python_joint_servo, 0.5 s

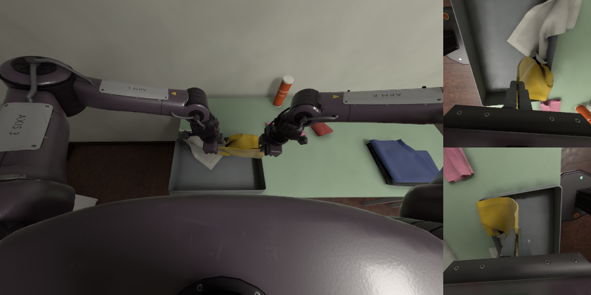R joints 102 51 -123 121 -57 -12 70, 412 -178 289, 15 10 -98, -99 9 -14, 4. L joints 90 25 -111 107 -59 -11 74, 426 23 273, 12 -16 -98, 99 -8 13, 3. Torso joints 940. Base. Head 0 62. Camera 121 -1 851, 47 0 -88, 0 -100 0
right.servo_j([1.772, 0.886, -2.154, 2.118, -0.988, -0.207, 1.227])
right.gripper.move(0.004)
left.servo_j([1.568, 0.433, -1.936, 1.865, -1.038, -0.200, 1.295])
left.gripper.move(0.003)
torso.move(0.940)
base.move(0.000, 0.000, 0.000)
head.move(0.001, 1.082)

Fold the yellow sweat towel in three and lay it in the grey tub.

right.servo_j([1.688, 0.900, -2.177, 2.207, -0.957, -0.362, 1.270])
right.gripper.move(0.006)
left.servo_j([1.514, 0.444, -1.977, 1.957, -1.013, -0.326, 1.336])
left.gripper.move(0.000)
